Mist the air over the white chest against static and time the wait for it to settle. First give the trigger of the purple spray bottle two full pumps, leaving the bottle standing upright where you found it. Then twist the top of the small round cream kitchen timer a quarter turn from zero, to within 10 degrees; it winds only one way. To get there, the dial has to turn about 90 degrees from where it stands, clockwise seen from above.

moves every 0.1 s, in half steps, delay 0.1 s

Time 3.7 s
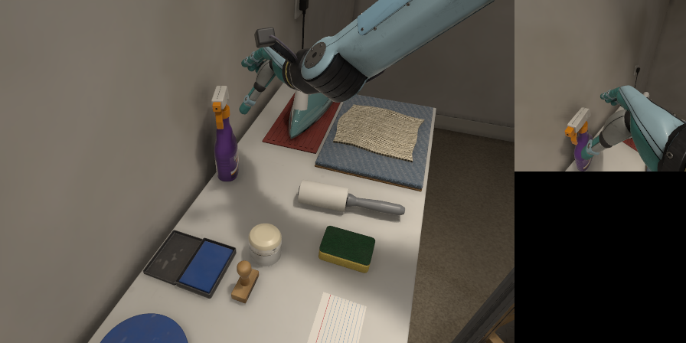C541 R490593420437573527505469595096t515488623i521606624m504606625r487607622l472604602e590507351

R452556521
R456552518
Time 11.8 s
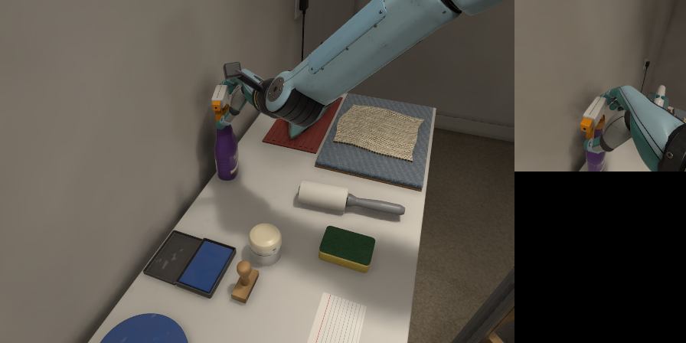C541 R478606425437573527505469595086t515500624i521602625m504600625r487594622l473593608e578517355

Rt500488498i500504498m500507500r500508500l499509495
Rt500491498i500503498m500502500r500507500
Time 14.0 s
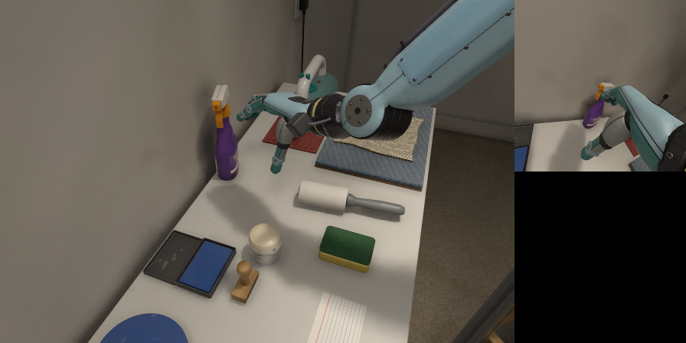C541 R498604389455587518449458575096t515487623i521606624m504607625r487607622l472604602e600501343

R505520453517462471500
R504520452516462472500
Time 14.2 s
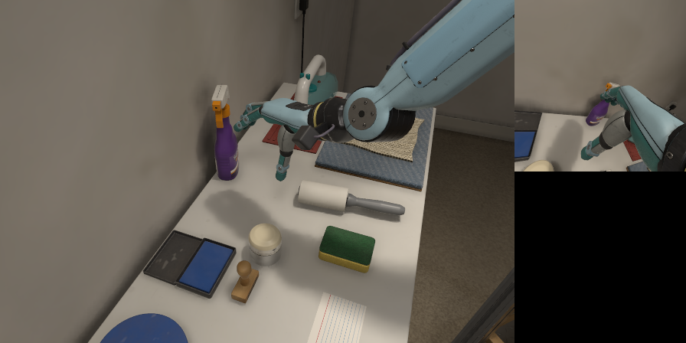C541 R498606384462591518436460565096t515487623i521606624m504607625r487607622l472604602e600501342

R504520452516460472500
R504522452516460472500
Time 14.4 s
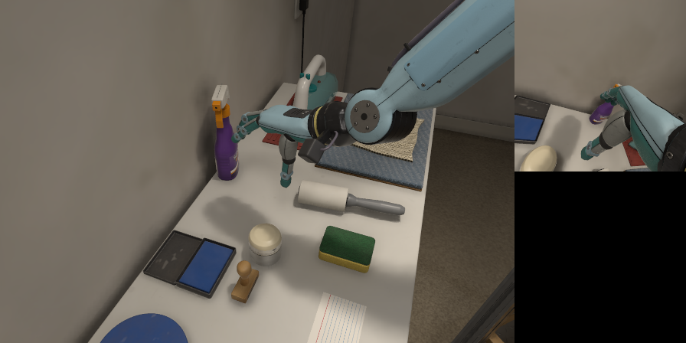C541 R499608381466592518428462558096t515487623i521606624m504607625r487607622l472604602e601501341

R503524453518460474500e498500499
R503524453518462474500e495502497
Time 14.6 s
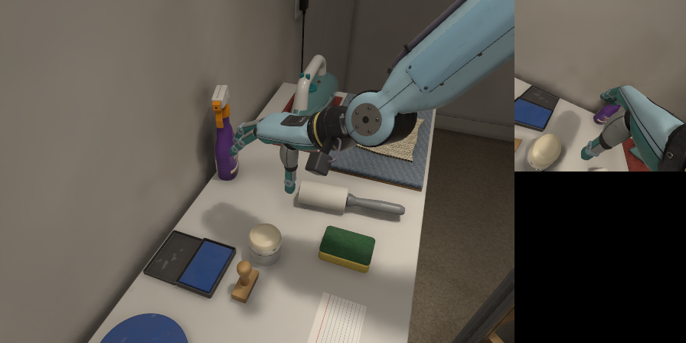C541 R499610377471594519419466548096t515487623i521606624m504607625r487607622l472604602e601501341

R504526455519462472500
R504528455517462471500
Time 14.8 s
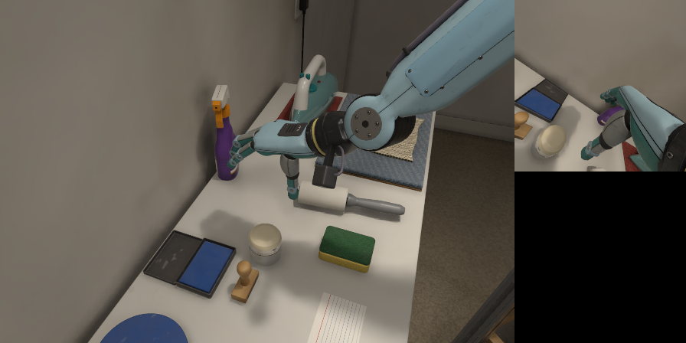C541 R499612373476595521412470537096t515487623i521606624m504607625r487607622l472604602e600501341

R503530456516462472500
R502532458516462472500
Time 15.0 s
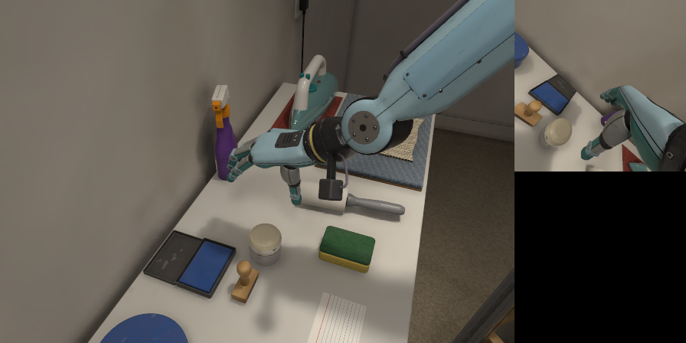C541 R500615370482595524406476525096t515487623i521606624m504607625r487607622l472604602e599501340

R501534462516462472500
R502538468518462474500
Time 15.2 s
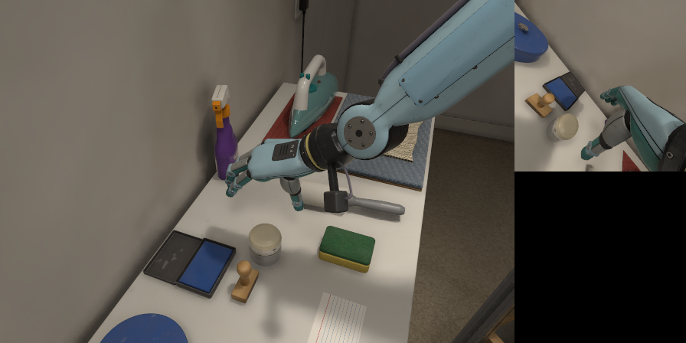C541 R500618366488595527402485511096t515487623i521606624m504607625r487607622l472604602e597502338

R501542477518462474500
R502536487515470478500
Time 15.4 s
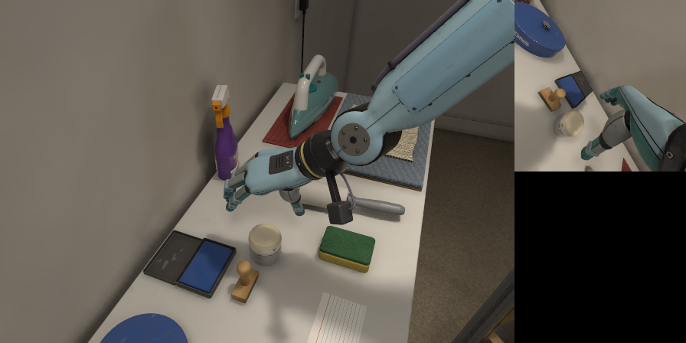C541 R500621364491595530401490502096t515487623i521606624m504607625r487607622l472604602e596503337

hold
hold
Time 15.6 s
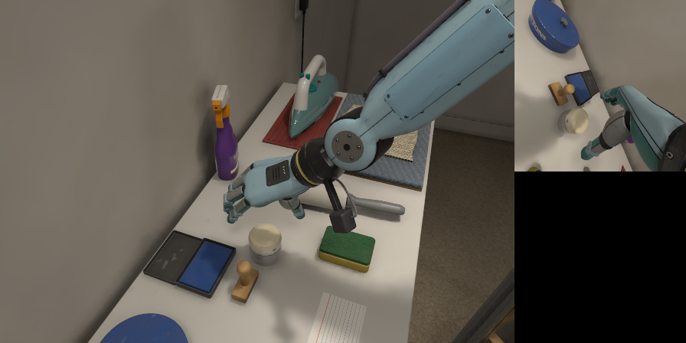C541 R500625363495594534400497492096t515487623i521606624m504607625r487607622l472604602e592505336

hold
hold
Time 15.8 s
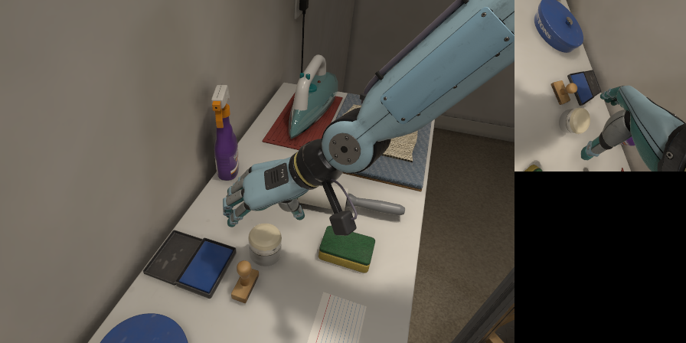C541 R500625363495594534400498492096t515487623i521606624m504607625r487607622l472604602e592505336

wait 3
R502500501
hold
hold
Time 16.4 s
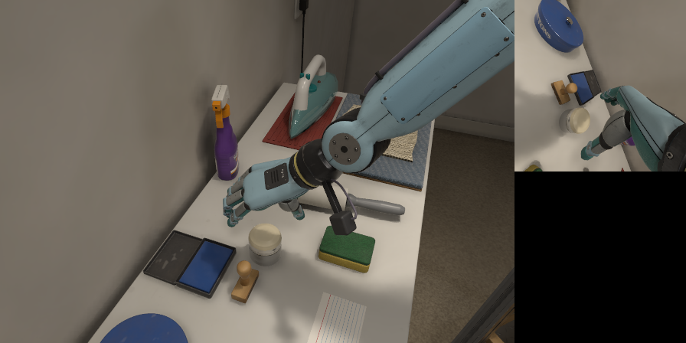C541 R500625363495594534400498492096t515487623i521606624m504607625r487607622l472604602e592505336

R501498498
hold
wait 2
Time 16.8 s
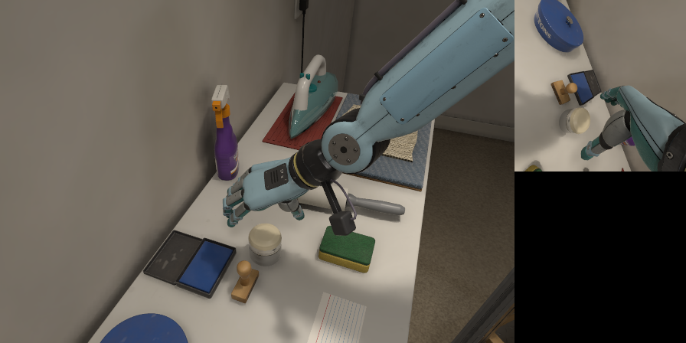C541 R500625363495594534400498492096t515487623i521606624m504607625r487607622l472604602e592505336

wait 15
R503520499t500507501i500494501m500498500r500498500l500499501
R500542500t500510501i500490501m500494500r500495500l500496502
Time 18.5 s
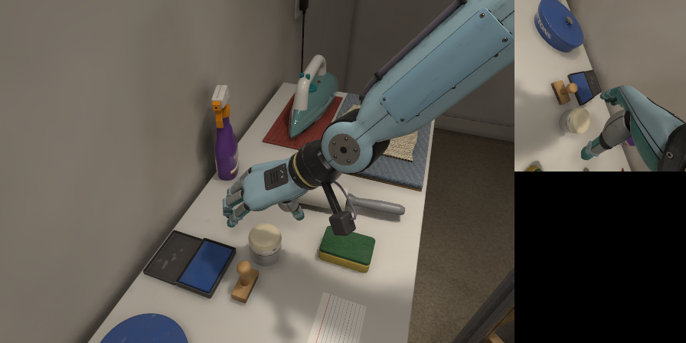C541 R500625363495594534400498492096t515488623i521605624m504607625r487607622l472604602e592505336

R500558500t500509501m500491500r500492500l500494503
R500558500t499507500i500493500m500490500r500491499l500493503
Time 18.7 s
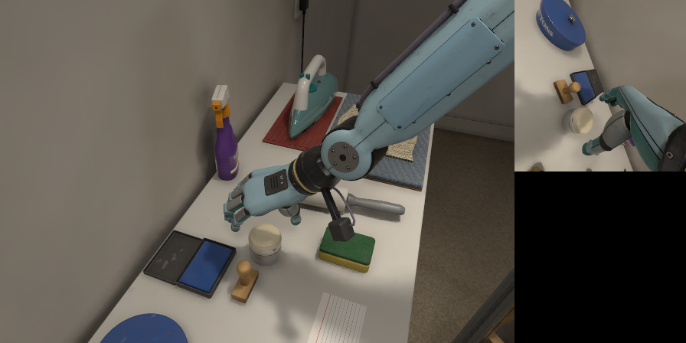C541 R500629363495594534400498492089t516495624i521597625m504602625r487603622l472601604e590506337

R502552501t499505500m500494500r500491500
R503544499t500502500m500499500r500496500l500496502
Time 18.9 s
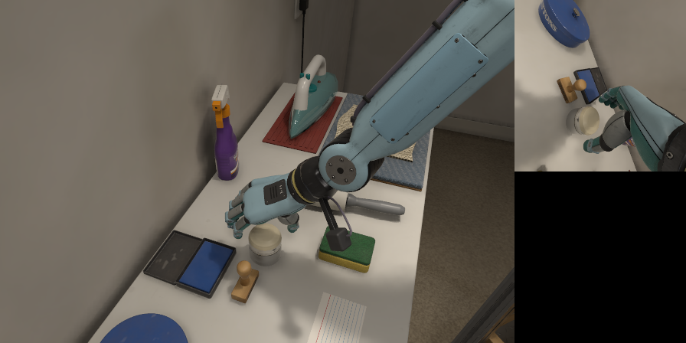C541 R499635363495594534400498492079t515500624i521593625m504595625r487595622l472596606e585509340

R503530499t500501500m500497500r500497500l500499501
Rr500499500l500499501
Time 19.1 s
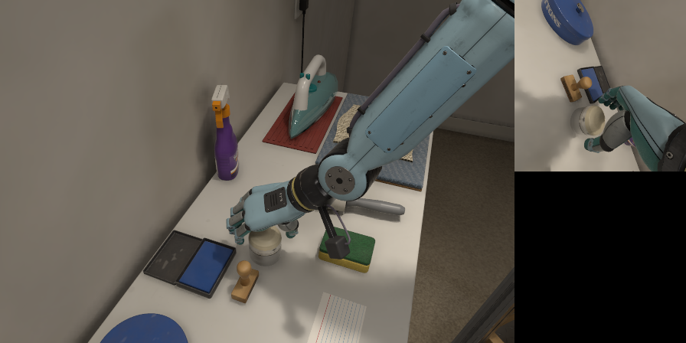C541 R500638363495594534400498492078t515501624i521593625m504595625r488594622l472595607e584510341

hold
hold
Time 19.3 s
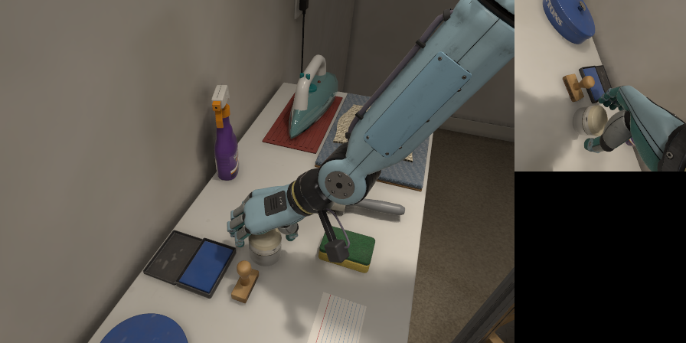C541 R500639363495594534400498492077t515501624i521592625m504592625r488593622l472594607e582511342

hold
Rt500503500i500496500m500498500r500499500l500499501
Rt500507500i500493500m500495500r500495500l500496502
Rt500510500i500490500m500492500r500492500l500493502
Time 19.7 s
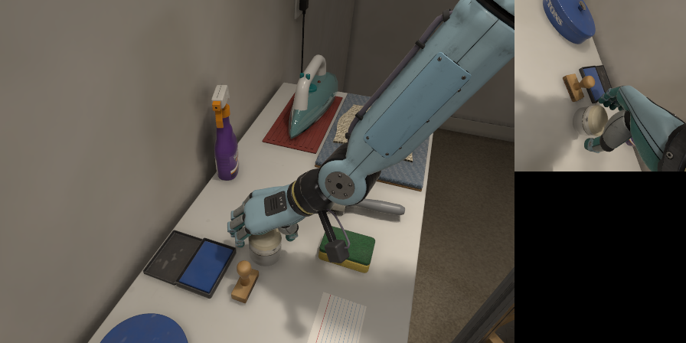C541 R500639363495594534400498492073t515502624i521590625m504591625r488592622l472593608e582511342

Rt500511500m500490500r500490500l500493501
Rt500505500i500494500m500495500r500495500l500497500
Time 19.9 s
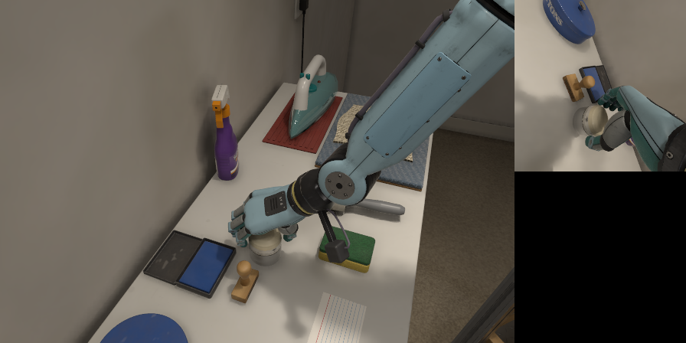C541 R500639363495594534400498492061t515509624i521584625m505586625r488587622l473587610e582511342

Rt500499500i500499500m499495500r500495500l500501499
Rt500506500i500496500m500499500r500495500l499500498
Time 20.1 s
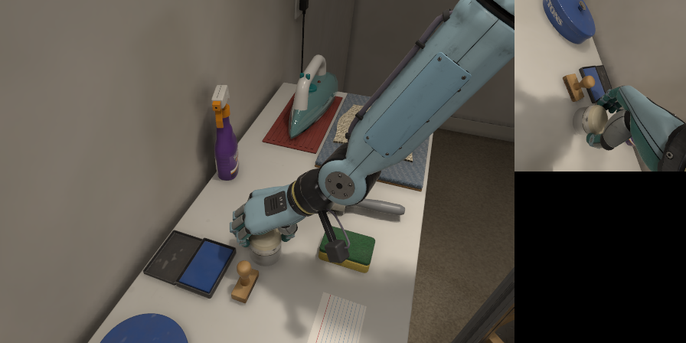C541 R500639363495594534400498492058t515510624i521583625m504583625r488583622l473583611e582511342

R502500501t501520498i499490499m500496499l499497498
R502502501t502533494i499484498m500493499
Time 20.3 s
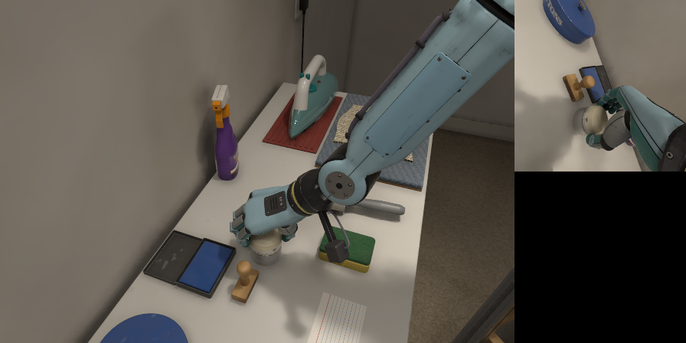C541 R500639363495594534400498492058t515509624i521582625m504582625r488580622l473583611e582511342

Rt502534493i499483498m500492499
Ri500480497m500489498r500498500l500499500
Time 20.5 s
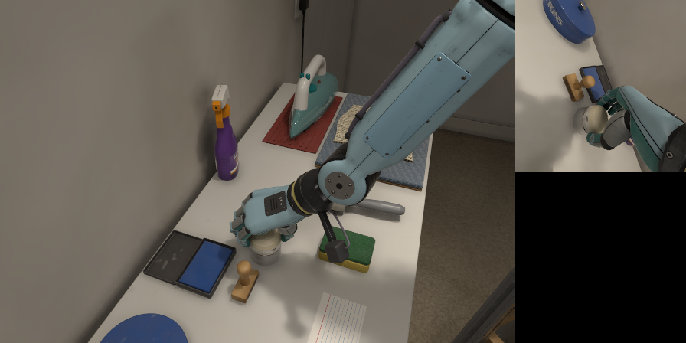C541 R500639363495594534400498492055t515513624i521582625m504583625r488578622l472579609e582511342

R501502498t503531493i500481497r500497500l500498500
Rt503529494i500482498m501490498
R501504498t502526495i499483498m501491499
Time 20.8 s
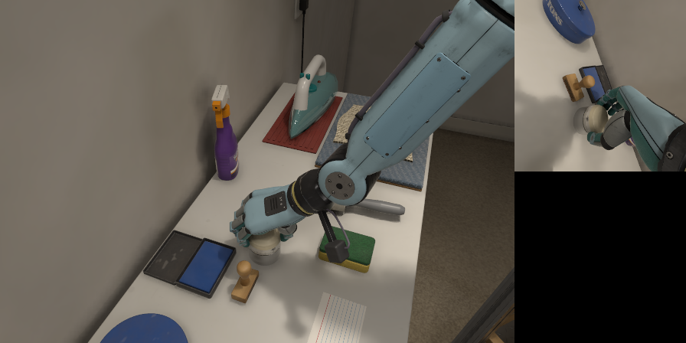C541 R499639363495594534400498492055t514513624i521582625m504583625r488575622l472578609e582511342

R503506499t502524496i499485499
R503506499498502499500t502522497i499486499m500492499
R503504499496506499500t502520497i500487499
R502502501494512498500t502519498m500493499
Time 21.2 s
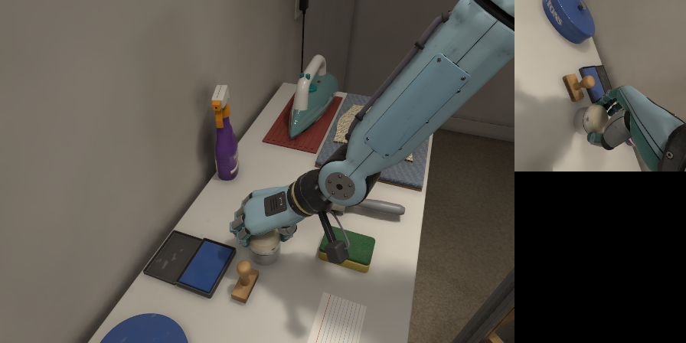C541 R499639363495594534400498492055t514513624i521582625m504583625r488575622l472578609e582511342

R502502501493518500500
R502502501490524500500t503520497
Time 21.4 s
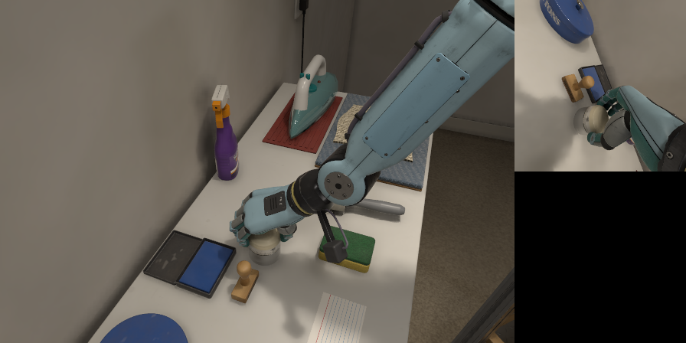C541 R499639363496595532400498496055t514512624i521582625m504583625r488575622l472578609e582512341

R502502501487528501500t503522497m501492499
R501502503484534502500
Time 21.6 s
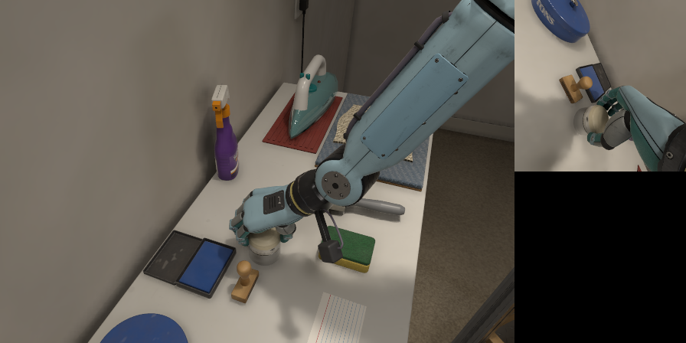C541 R499639363497595531400497501055t514512624i521582625m504583625r488575622l472578609e582512340

R501502503483538503500t503523496i499485498
R501502503482542505500t503524496
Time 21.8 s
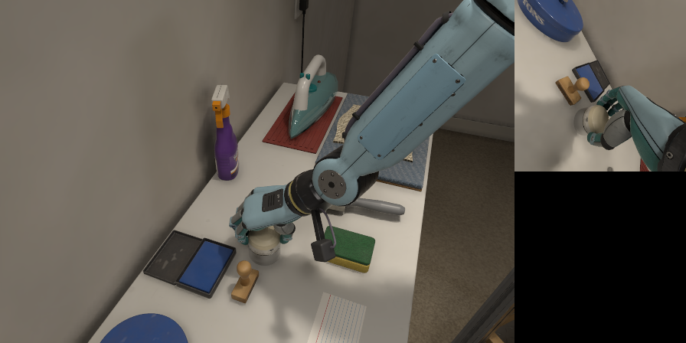C541 R499639363500597526401497512055t514512624i521582625m504583625r488575622l472578609e581512336

R502502501482544505500
R502502501481544506500
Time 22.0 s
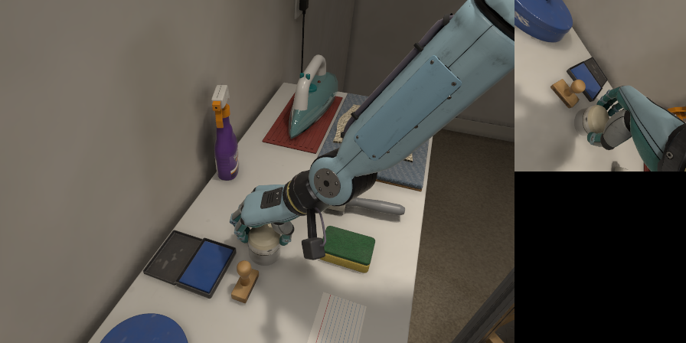C541 R499639363501597522402496521055t514513624i521582625m504583625r488575622l472578609e581512334

R503502502483544508500
R503502502484542509500
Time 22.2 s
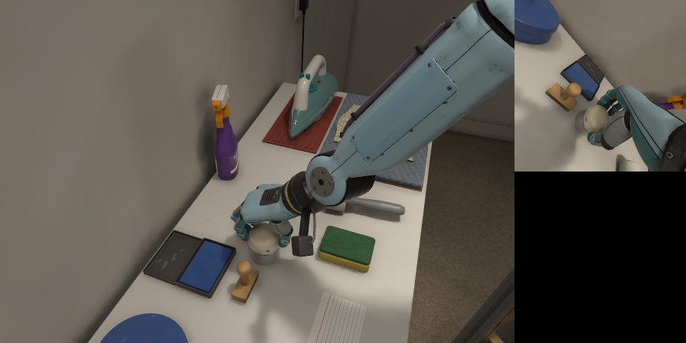C541 R499639363502599516407496536055t513513624i521582625m504583625r488575622l472578609e579513328

R503504502485542512500
R503504502485542512500
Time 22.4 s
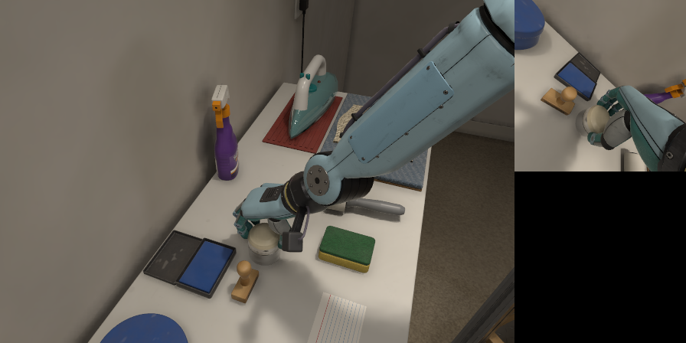C541 R499639363501599511412496547055t513513624i521582625m504583625r488575622l472578609e579514324

R503504502485544512500
R504504501487544513500t505524496m500491499r500498499
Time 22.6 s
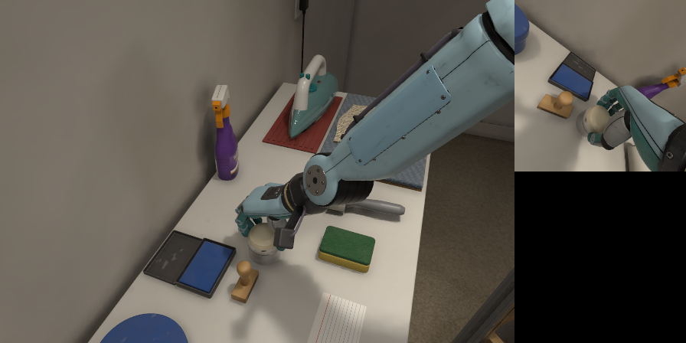C541 R499639364499600508416495555055t514513624i521582625m504583625r488575622l472578609e579515322

R504502501487544515500
R504504501487542515500
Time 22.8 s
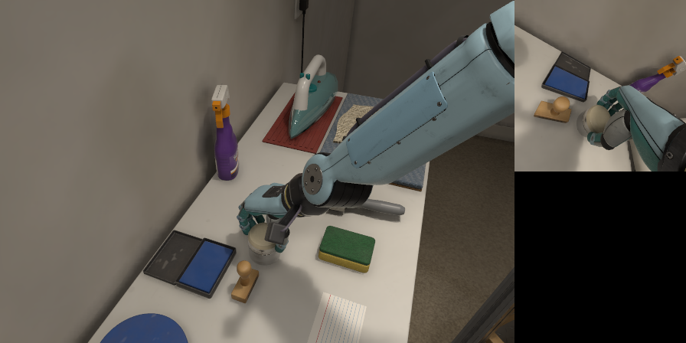C541 R499639364496600504426495567055t515513624i521582625m504583625r488575621l472578609e578517315

R503504499489542517500
R504502498490542515500
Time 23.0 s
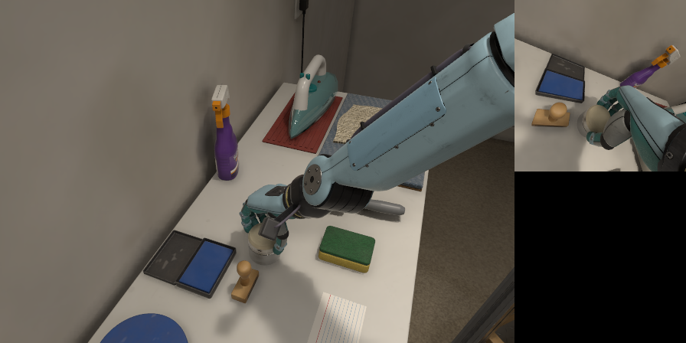C541 R499640364492600501435494576055t516513624i521582625m504583625r487574621l472578609e577517313

R504502498492544516500
R504502498492544516500t501523496i499484498
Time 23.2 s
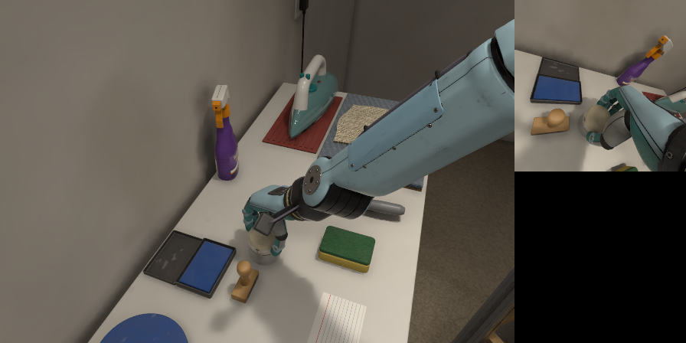C541 R499640364489599500442494581055t516513624i521582625m504583625r487574621l472578609e577518313

R504504498492542519500
R504504498494542520500
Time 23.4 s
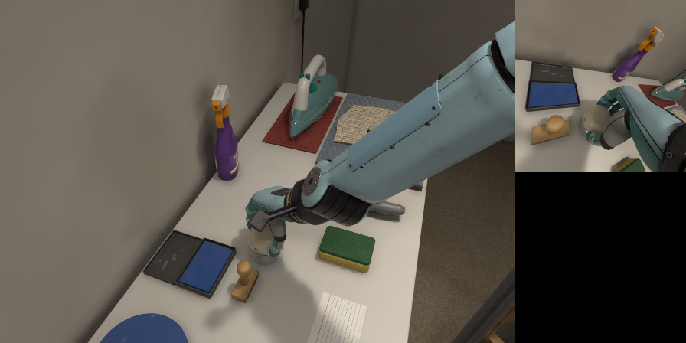C541 R499640364485599499453493588055t516513624i521582625m504583625r487574621l472578609e577518313

R502504497497542519500
R502504497497542519500
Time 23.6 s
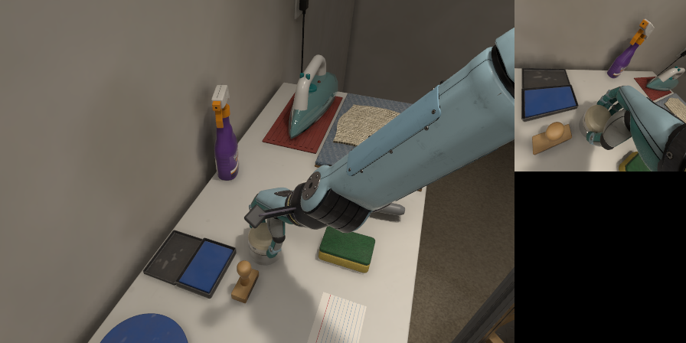C541 R499640364478598500466493594055t516513624i521582625m504583625r487574621l472578609e577519311

R503504495498542518500
R503504495499536516500t500523496
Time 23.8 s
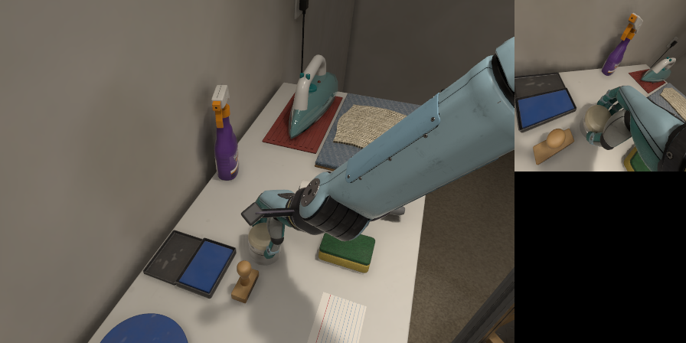C541 R499640364474597501475492597055t516513624i521582625m504583625r487574621l472578609e577519310

R502504497500530514500
R502504497500520510500
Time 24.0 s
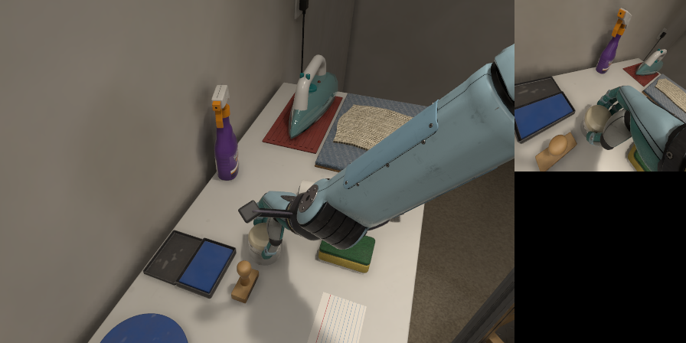C541 R499640364470595504486492599055t516513624i521582625m504583625r487574621l472578609e576520309

hold
R501504498
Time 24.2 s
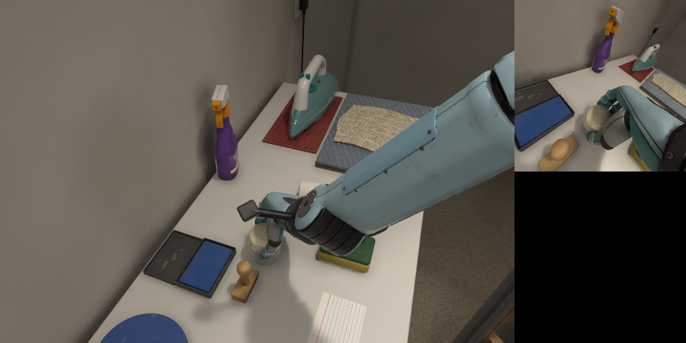C541 R499640364467594506494491599055t516513624i521582625m504583625r487574621l472578609e576521308

hold
hold
